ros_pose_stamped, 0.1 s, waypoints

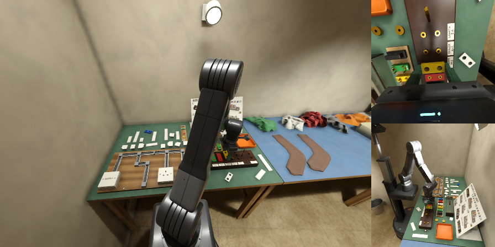R 403 -299 72, 0 0 -100, -100 -1 0, 57. Base. Camera -82 -8 704, 79 -6 -61, -7 -100 0
pose: {position: {x: 0.4032, y: -0.2991, z: 0.0720}, orientation: {x: 0.711, y: -0.703, z: -0.001, w: 0.001}}
gripper: {position: 0.0573}
base: {forward: 0.0000, left: 0.0000, turn_left: 0.000}

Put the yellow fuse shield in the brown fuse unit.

pose: {position: {x: 0.4034, y: -0.2985, z: 0.0718}, orientation: {x: 0.711, y: -0.703, z: 0.000, w: 0.000}}
gripper: {position: 0.0518}
base: {forward: 0.0000, left: 0.0000, turn_left: -0.001}
